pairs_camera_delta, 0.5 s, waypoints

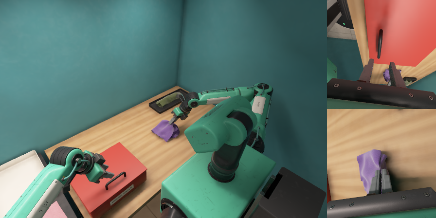R 49 82 1182, -56 64 52, 65 -5 76, 3. L -218 244 749, 35 45 82, -65 -52 56, 36. Base. Camera 841, 3 -79 -61

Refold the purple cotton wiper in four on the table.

R: position x=+31 y=+6 z=+40 rotation rx=-3.0 ry=-1.6 rz=+1.9 grip=+1 | L: rotation rx=+0.1 ry=+0.0 rz=+0.1 | base forward=+0 left=+0 turn_left=+0.0
